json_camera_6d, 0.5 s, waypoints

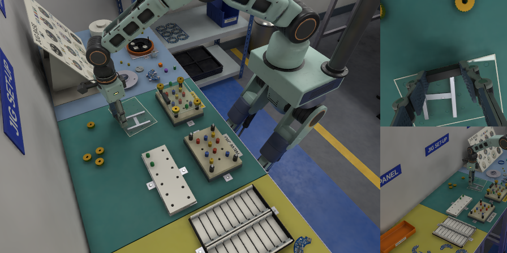R -261 -35 959, 0 64 76, -61 -61 51, 53. Base. Camera 756, 0 -64 -77
{"arm": {"position": [-0.261, -0.035, 0.959], "rotation": [-0.796, 0.463, -0.391, -0.606, -0.608, 0.513], "gripper": 0.053}, "base": [0.000, 0.000, 0.000]}

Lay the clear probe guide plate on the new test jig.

{"arm": {"position": [-0.261, -0.042, 0.950], "rotation": [-0.796, 0.463, -0.391, -0.606, -0.609, 0.512], "gripper": 0.043}, "base": [0.000, 0.000, 0.000]}
